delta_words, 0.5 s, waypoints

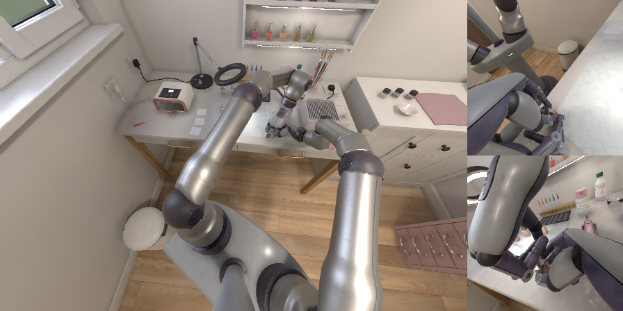R 190 646 532, -84 54 4, 4 0 100, 27, tips 16 30 137, 25 74 138, 6 74 138, -11 28 72. L 187 613 530, -3 98 21, 51 -16 84, 0, tips 16 -35 138, 24 -65 139, 6 -36 99, -11 -31 88. Camera 678, 0 86 52, 100 0 0

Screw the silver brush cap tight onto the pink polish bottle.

R right 0 close 15t500512497i500494499m500494498r500500499 L left 2 cw 23 tipleft 1t503475490i498525488m500503492r500503491
